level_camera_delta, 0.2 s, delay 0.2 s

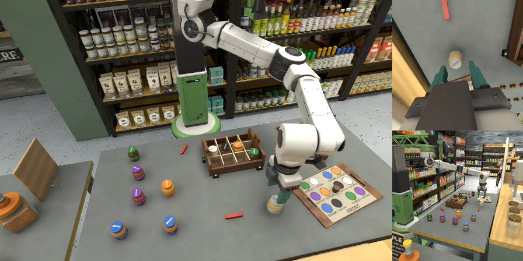R 213 588 365, -1 100 0, -17 -1 99, 54. Base. Camera 689, -4 66 75, 100 7 0

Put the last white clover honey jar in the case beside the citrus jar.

R503506494499500499500
